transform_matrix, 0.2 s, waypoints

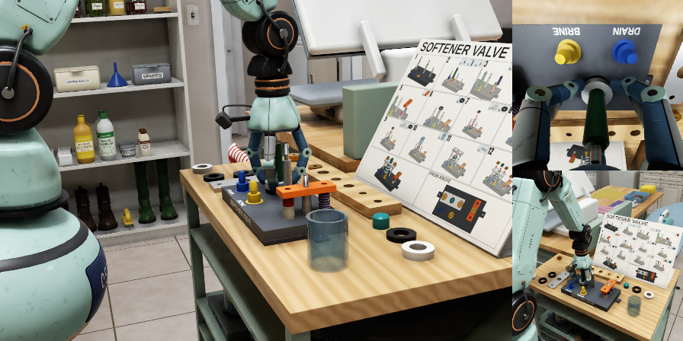R 381 94 47, 0 0 -100, 40 92 0, 41, tips 0 -28 146, 24 14 146, -25 14 146. Base. Camera 174 -890 340, 16 95 -26, 98 -19 -5
matrix: -0.919 0.395 0.000 0.381 0.395 0.919 -0.002 0.094 -0.001 -0.002 -1.000 0.047; gripper: 0.041; thumb: 0.000 -0.028 0.146; index: 0.024 0.014 0.146; middle: -0.025 0.014 0.146
base: 0.000 0.000 0.000

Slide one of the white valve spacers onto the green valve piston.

matrix: -0.919 0.395 0.000 0.381 0.395 0.919 -0.001 0.094 -0.001 -0.001 -1.000 0.060; gripper: 0.053; thumb: 0.000 -0.035 0.146; index: 0.030 0.018 0.146; middle: -0.031 0.017 0.146
